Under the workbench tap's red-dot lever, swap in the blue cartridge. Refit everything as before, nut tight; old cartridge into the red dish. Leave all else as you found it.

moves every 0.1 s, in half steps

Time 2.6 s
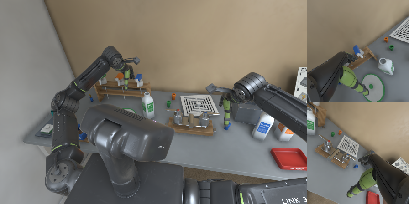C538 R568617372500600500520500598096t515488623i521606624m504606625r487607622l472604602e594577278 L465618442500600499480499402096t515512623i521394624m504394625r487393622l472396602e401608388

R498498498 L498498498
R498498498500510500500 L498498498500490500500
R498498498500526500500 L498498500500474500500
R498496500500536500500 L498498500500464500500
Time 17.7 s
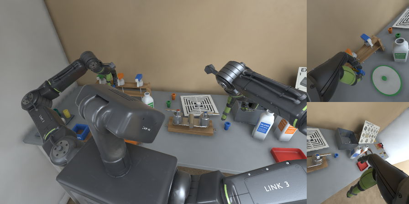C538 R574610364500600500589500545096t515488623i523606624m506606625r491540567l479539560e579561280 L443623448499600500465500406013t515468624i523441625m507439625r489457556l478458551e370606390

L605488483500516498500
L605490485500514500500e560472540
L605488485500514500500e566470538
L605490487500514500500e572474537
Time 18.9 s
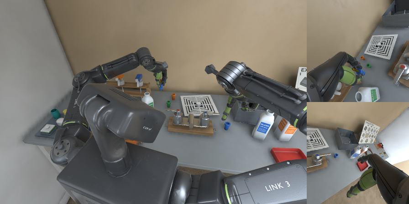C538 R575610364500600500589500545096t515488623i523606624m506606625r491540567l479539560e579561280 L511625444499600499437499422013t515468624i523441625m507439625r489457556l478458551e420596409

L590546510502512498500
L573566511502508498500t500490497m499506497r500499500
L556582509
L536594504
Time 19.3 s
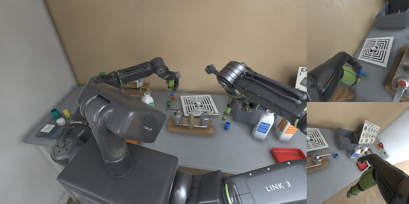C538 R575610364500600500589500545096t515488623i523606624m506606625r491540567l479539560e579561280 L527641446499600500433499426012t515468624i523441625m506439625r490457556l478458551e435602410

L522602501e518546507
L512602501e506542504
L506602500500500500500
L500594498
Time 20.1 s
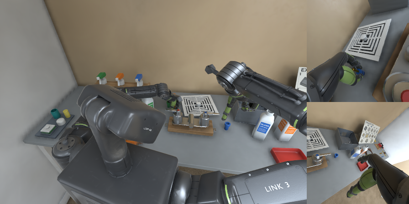C538 R575610364500600500589500545096t515488623i523606624m506606625r491540567l479539560e579562280 L530674446500600500433500425013t515468624i524442625m506439625r490457556l478458551e438620412

Lt500501500i500499500m500499500
Lt500503500i500496500m500496500
Lt500504500i500494500m500495500
Lt500514500i500484500m500486500r500502503l501502503
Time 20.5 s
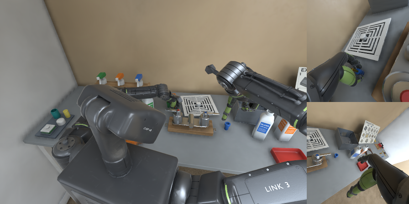C538 R575610364499600500589500545096t515488623i523606624m506606625r491540567l479539560e579562280 L530675446499600500433499425019t515471624i524438625m506436625r490457556l478458551e438620412

Lt500511500m500489500r500501503l500501503
Li500491500r500502506l500501504
Lr500501504
hold
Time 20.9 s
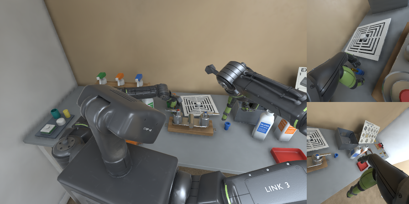C538 R575610364500600500589500545096t515488623i523606624m506606625r491540567l479539560e579562280 L530675446499600500433499425042t515482624i524424625m506425625r490459562l478460556e438620412

Lr500500502l501502503
Lr500500502
Lr500500502l501501503
Lr500500502
Lr500500502
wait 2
L496498500
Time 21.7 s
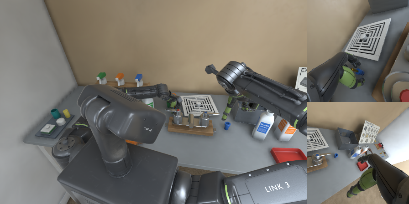C538 R575610364500600500589500545096t515488623i523606624m506606625r491540567l479539560e579562280 L530675446499600500433499425043t515482624i524424625m506425625r490459566l479461559e438620412

L494498500
hold
hold
hold
L498486500
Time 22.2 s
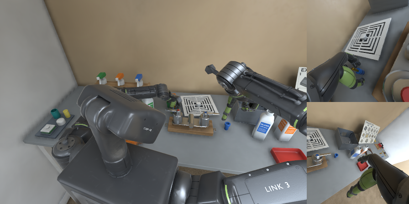C538 R575610364500600500589500545096t515488623i523606624m506606625r491540567l479539560e579562280 L530675446499600500433499425043t515482624i524424625m506425625r490459566l479461559e437620412

L498470500
L498446500
L498430498t501499500i500501500e498458498
L498412494500492500500t501494500i500503500m500502500r500500499l500500499
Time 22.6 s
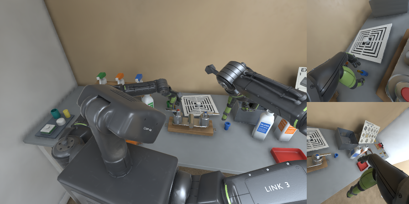C538 R575610364500600500589500545096t515488623i523606624m506606625r491540567l479539560e579561280 L530667446500600500433500425043t515482624i524424625m506425625r490459566l479461559e437615412

L497404486500486500500t500499500i500501500m501500500r500501500l500499500
L498408468500482500500
L497420448500478500500r500500501l501500501
L497442426500476500500
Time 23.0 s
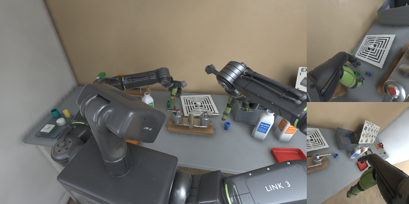C538 R575610364500600500589500545096t515488623i523606624m506606625r491540567l479539560e579561280 L529646440500600500444500417040t515481624i524426625m507425625r490460566l479461559e438604410

L496460412500474500500m499500500e511458489
L495476414500478500500e515464489
L497488424500482500500
L497500446498486500500
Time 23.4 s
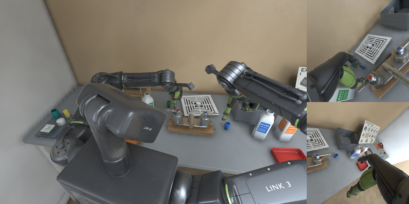C538 R575610364500600500589500545096t515488623i523606624m506606625r491540567l479539560e579561280 L529640422500600501459501409041t515481624i524426625m506425625r490460566l479461560e440597408

L496506468498490500500
L497506484
hold
hold
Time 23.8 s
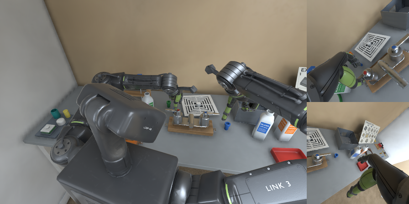C538 R575610364500600500589500545096t515488623i523606624m506606625r491540567l479539560e579561280 L529642418501600500463501407041t515481624i524426625m506425625r490460566l479461560e442597408

hold
L502506496
L508516495500500502500
L506526496
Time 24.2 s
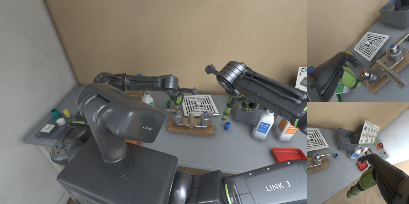C538 R575610364500600500589500545096t515488623i523606624m506606625r491540567l479539560e579561280 L530644417499600500463500407041t515481624i524426625m506425625r490460566l479461560e443598408

L502530498
L498532498
L498528498t500495500i500505500m500505500
L498518498
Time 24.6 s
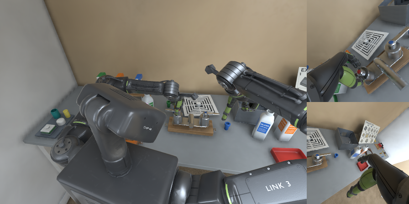C538 R575610364500600500589500545096t515488623i523606624m506606625r491540567l479539560e579561280 L530651417499600500463500407036t515479624i524428625m506427625r490460566l479461560e444601408

L498508498i500505500m500505500
Lt500496500i500505500m500505500
Li500505500m500505500
Lt500496500i500505500m500505500
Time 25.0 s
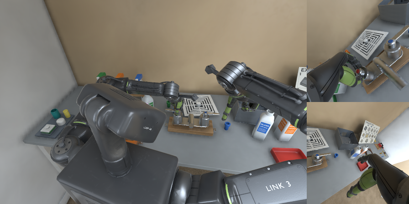C538 R575610364500600500589500545096t515488623i523606624m506606625r491540567l479539560e579561280 L531652417499600500463500407025t515474624i524435625m506434625r490460566l479461560e444602409

L498498500t500496500i500505500m500505500
Lt500501500i500505500m500505500
Lt500501500i500506500m500505500
Lt500498500i500501500m501500500
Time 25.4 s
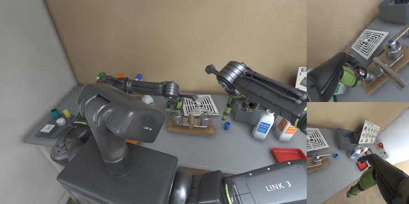C538 R575610364500600500589500545096t515488623i523606624m506606625r491540567l479539560e579561280 L531652417499600500463500407021t515475625i524439626m506438626r490460566l479461560e444602409

Lt501489498i499503499m500502499r500500499l500500499
Lt501481495i498506497m500505497r500500497l500500497
Lt502478493i498510496m499509496
Lt502476492i498512496m499511495r500500497l501500497
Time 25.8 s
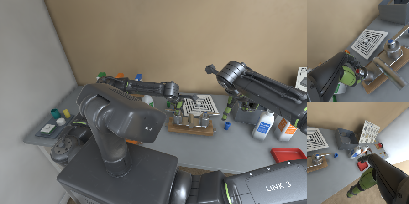C538 R575610364500600500589500545096t515488623i523606624m506606625r491540567l479539560e579561280 L531652417499600500463500407018t515472624i524439625m506439625r490460564l479461557e444602409

Lt504466486i497517493m499515492r500500497
Lt504465485i497517493m500515492r500500497l501499498
Lt505464485i497518493m500516493r500500497l500500498
Lr500500497l500500498
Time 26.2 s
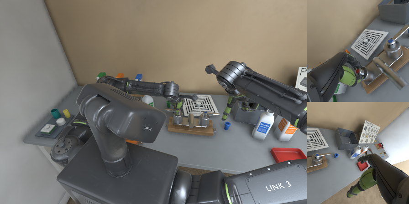C538 R575610364500600500589500545096t515488623i523606624m506606625r491540567l479539560e579561280 L531652417499600500463500407017t515471624i523440625m506439624r490460561l479460555e444602409

Lt505464484l500500498
L496494500m499516492r500499497l500499498
L496492500
L498488500
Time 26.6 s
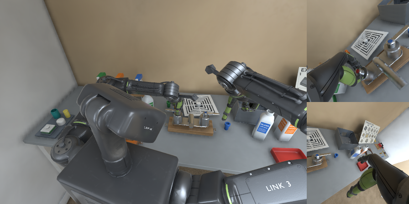C538 R575610364499600500589500545096t515488623i523606624m506606625r491540567l479539560e579561280 L531651417499600500463500407016t515471624i523440625m505440625r490459557l479460552e444602409

L498484502r500499499l500499499
L496484500
L498486500
L498488500t503465485i497519492r499498499e500488496
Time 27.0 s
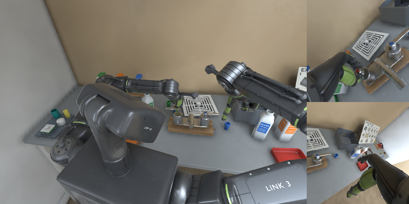C538 R575610364500600500589500545096t515488623i523606624m506606625r491540567l479539560e579561280 L531649417500600500463500407016t516470624i523439626m504440625r490459556l478459551e444601408

L498492498
hold
hold
hold
Rt500505501i500493501m500494500 L496484500t503468487i497517493m501515493
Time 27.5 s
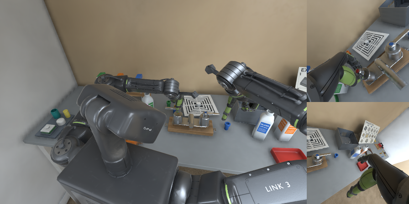C538 R575610364500600500589500545096t515488623i523606624m506606625r491540567l479539560e579561280 L531648417499600500463500407016t515471624i524440626m504439625r490457556l478459551e444600408

Rt500512501i500485501m500488500 L492468500t502472489i498515494m501513494
Rt500513501i501486501m500488500 L470456498t501475491i498514495m501511495
Rt500513500i501489500m500488500 L446450495t501477492i498513495m500510495
Rt500505500i500496500m500495500 L422448495t502479493i497511496
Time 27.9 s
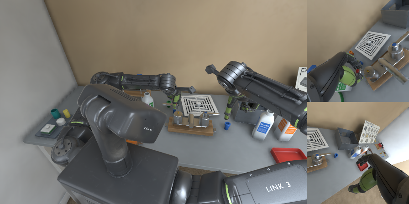C538 R575610364499600500589500545077t515501624i524590626m506594625r491540567l479539560e579561280 L527641417499600500463500407017t514471624i525440625m506439625r490457556l478459551e438596408

Rt500506500i500497500m500495500 L406452494t502480494
Rt500503500i499500500m500499500 L400458494t503481494i497510496m499510496e408480498
Rt500508500i500497500m500497500r499501498l500501498 L398462494
Rt500503500i500499500r499500499l500500499 L398464494i498510497
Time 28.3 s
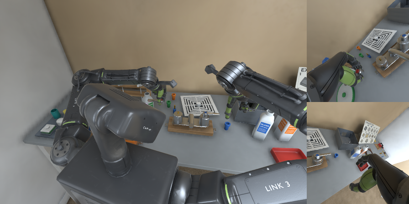C538 R575610364500600500589500545064t515508624i523586626m506588625r490540566l479539560e579561280 L504631416500600501463501407017t514471624i524439625m506439625r490457556l478459551e419592408

Rt500509500i500495500m500494500r500500498l500500498 L396464494t502482495m500509497
Rt500497500i500501500m501499500r500500501l500500501 L396464494
Ri500501500 L398464494498500500500m500509496
L408468492e416504469
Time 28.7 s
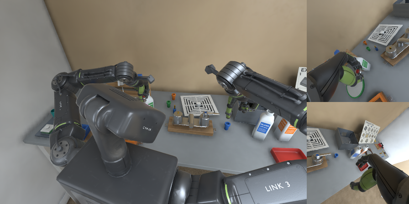C538 R575610364499600500589500545058t515511625i524585626m506585625r490540565l478539559e579561280 L485624415500600501463501407017t515472624i524440626m506439625r490457556l478459551e398593404

L420472495m500508496e428502467
L442478496
L464486498
L482492499
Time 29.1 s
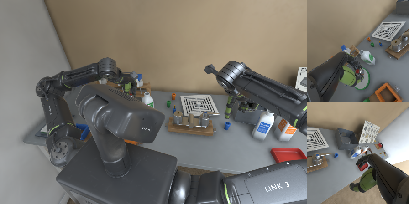C538 R574610364500600500589500545063t515508624i524585626m507586625r490540566l478539560e579561280 L470619415500600500463500407017t515472624i524440626m506439625r490457556l478459551e386594398

hold
hold
hold
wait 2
L502500500
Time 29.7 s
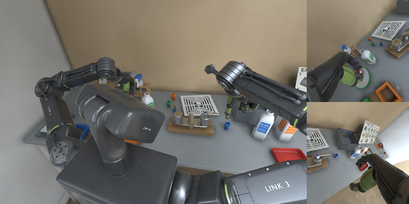C538 R574610364500600500589500545063t515508624i524585626m507586625r490540566l478539560e579561280 L468619415500600500463500407017t515472624i524440626m506439625r490457556l478459551e385594398

hold
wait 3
R502496498
R508494495500498502500
R513494489502496502500e505508480
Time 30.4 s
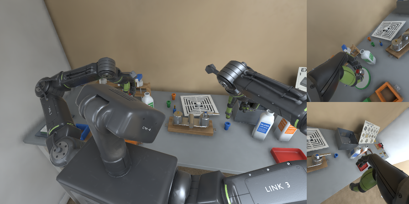C538 R575609364499600500589501545063t515508624i524585626m507586625r490540566l478539560e580562280 L469619415500600500463500407017t515472624i524440626m506439625r490457556l478459551e386594398

R519492485502494502500e506512472
R523488483502492502500e508516470
R525488482502490504500e510522465
R529488478504488506500e511526459
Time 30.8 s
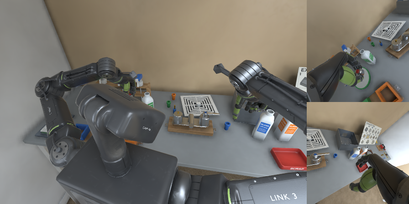C538 R580607361497600502586502551063t515508624i524585626m507586625r490540566l478539560e581565273 L469619415500600500463500407017t515472624i524440626m506439625r490457556l478459551e386594398

R534490474506484506500e515536455
R536492474506480504500e517542453
R536494474506478504500e517546455
R534496476508476504500e519552457
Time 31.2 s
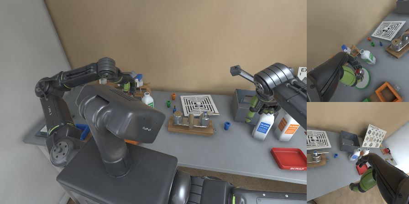C538 R587606355492600505578503562063t515508624i524585626m507586625r490540566l478539560e585574263 L469619414500600500463500407017t515472624i524440626m506439625r490457556l478459551e386594398

R533500480510472505500e520560461
R531506484512466503500e522568465
R527508490514462499500e524572473
R522510499516458497500e527574484
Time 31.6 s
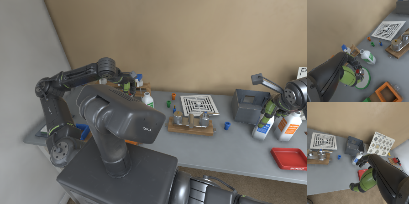C538 R594606352488599512561498579063t515508624i524585626m507586625r490540566l478539560e590588256 L469619414500600500463500407017t515472624i524440626m506439625r490457556l478459551e386595398

R518512507516456493500e528576496
R513514519519454489500e528574508
R504512530521450487500e529574520
R496508540523446483500e530572532
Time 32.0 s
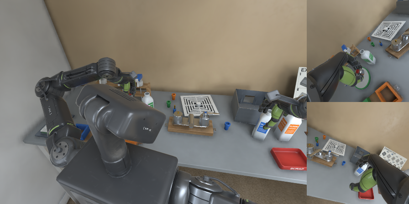C538 R598609356488597522529482594063t515508624i524585626m507586625r490540566l478539560e596605257 L469619414500600500463500407017t515472624i524440626m506439625r490457556l478459551e386594398

R487504551525446478500e531566544
R476500563528446474500
R465496572526448474500e528548570
R453494581523450477500e527540588 Le500496498
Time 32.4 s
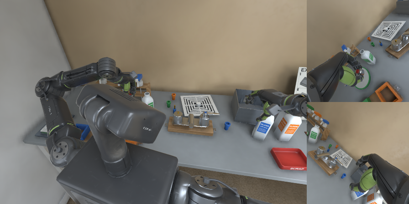C538 R595610367493593535491465593063t515508624i524585626m507586625r490540566l478539560e602618269 L469619414500600500463500407017t515472624i524440626m506439625r490457556l478459551e386594398

R442492593519454483500e524526604
R430494596511458489500e517514615
R422502591500468496500e507504619
R421508583490476501500e499494610
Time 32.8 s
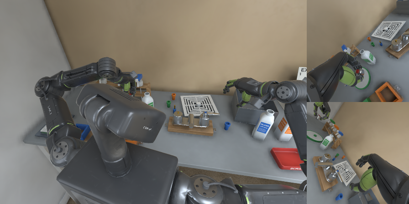C538 R580609389489590541456458580063t515508624i524585626m507586625r490540566l478539560e606622293 L469619415499600500463500407017t515472624i524440626m506439625r490457556l478459551e386594398

R417510573484482503500e492486604
R416510565482486503500e484484603
R414508557480488501500e476480597 Lt503482495i499509497e500498500
R415510551480490497500e470472590
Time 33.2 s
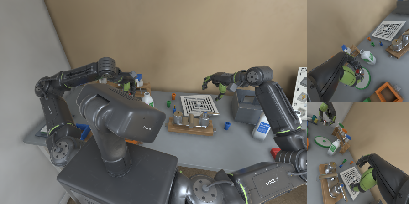C538 R562612404483595526447469579063t515508624i524585626m507586625r490540566l478539560e602618316 L469619415500600500463500407017t515472624i524440626m506439625r490457556l478459551e386594398

R419508545480492493500e467472582
R422506537483492491500e463468576
R426506529485494491500e464470564
R436506524487496489500e465472554
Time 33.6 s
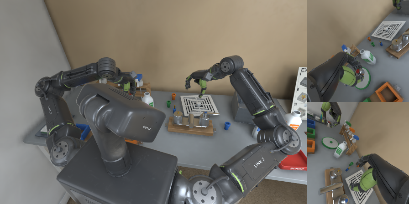C538 R545615412487599511441483579063t515508624i524585626m507586625r490540566l478539560e595611332 L469619415500600500463500407017t515472624i524440626m506439625r490457556l478459551e386594398

R443504518489496489500e465472548
R449504515491498489500e467476540
R457502511493500490500e470478534
R465500508495498490500e472478528
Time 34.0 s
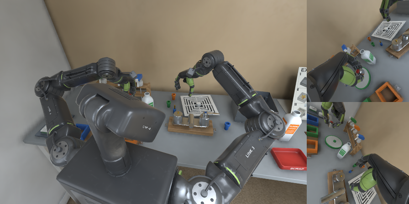C538 R535616416495600503439495579063t515508624i524585626m507586625r490540566l478539560e587606341 L469619415500600500463500407017t515472624i524440626m506439625r490457556l478459551e385594398

R474502504495498492500
R482500503496500496500
R488498501498500498500
hold
